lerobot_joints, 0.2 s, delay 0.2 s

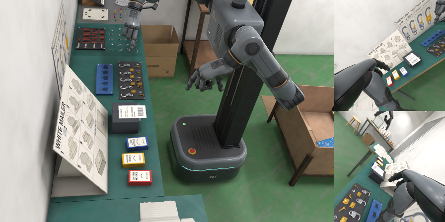R joints 77 53 -56 114 87 -54 -4, 547 58 235, 22 13 -97, 18 97 17, 71, tips 17 -13 122, 29 105 124, 6 44 75, -13 41 67. L joints -35 72 79 124 97 -98 11, 333 507 326, 0 0 -100, -100 0 0, 71, tips 17 13 122, 29 -105 124, 6 -44 75, -13 -40 67. Torso joints 546. Camera 687 1324 1040, -20 -69 -69, -98 17 11
{"right_j1.pos": 76.7, "right_j2.pos": 52.9, "right_j3.pos": -55.7, "right_j4.pos": 113.8, "right_j5.pos": 86.8, "right_j6.pos": -54.4, "right_j7.pos": -3.8, "right_grip.pos": 74, "right_thumb_x.pos": 16.9, "right_thumb_y.pos": -12.9, "right_thumb_z.pos": 121.9, "right_index_x.pos": 29.0, "right_index_y.pos": 105.0, "right_index_z.pos": 123.5, "right_middle_x.pos": 5.6, "right_middle_y.pos": 44.2, "right_middle_z.pos": 75.3, "right_ring_x.pos": -13.1, "right_ring_y.pos": 40.5, "right_ring_z.pos": 67.0, "left_j1.pos": -34.7, "left_j2.pos": 71.7, "left_j3.pos": 79.0, "left_j4.pos": 123.6, "left_j5.pos": 97.2, "left_j6.pos": -98.0, "left_j7.pos": 11.0, "left_grip.pos": 74, "left_thumb_x.pos": 16.8, "left_thumb_y.pos": 13.0, "left_thumb_z.pos": 121.8, "left_index_x.pos": 29.0, "left_index_y.pos": -105.0, "left_index_z.pos": 123.5, "left_middle_x.pos": 5.6, "left_middle_y.pos": -44.2, "left_middle_z.pos": 75.3, "left_ring_x.pos": -13.1, "left_ring_y.pos": -40.2, "left_ring_z.pos": 66.7, "t1.pos": 545.6}

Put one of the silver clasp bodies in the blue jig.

{"right_j1.pos": 75.3, "right_j2.pos": 53.0, "right_j3.pos": -53.6, "right_j4.pos": 111.9, "right_j5.pos": 93.7, "right_j6.pos": -65.3, "right_j7.pos": -1.9, "right_grip.pos": 74, "right_thumb_x.pos": 16.8, "right_thumb_y.pos": -12.7, "right_thumb_z.pos": 121.9, "right_index_x.pos": 29.1, "right_index_y.pos": 104.9, "right_index_z.pos": 123.5, "right_middle_x.pos": 5.6, "right_middle_y.pos": 44.1, "right_middle_z.pos": 75.7, "right_ring_x.pos": -13.0, "right_ring_y.pos": 40.3, "right_ring_z.pos": 67.2, "left_j1.pos": -34.7, "left_j2.pos": 71.6, "left_j3.pos": 79.0, "left_j4.pos": 123.6, "left_j5.pos": 97.2, "left_j6.pos": -98.0, "left_j7.pos": 11.0, "left_grip.pos": 74, "left_thumb_x.pos": 16.9, "left_thumb_y.pos": 12.7, "left_thumb_z.pos": 121.9, "left_index_x.pos": 29.1, "left_index_y.pos": -105.0, "left_index_z.pos": 123.5, "left_middle_x.pos": 5.6, "left_middle_y.pos": -44.1, "left_middle_z.pos": 75.6, "left_ring_x.pos": -13.0, "left_ring_y.pos": -40.2, "left_ring_z.pos": 66.5, "t1.pos": 546.7}
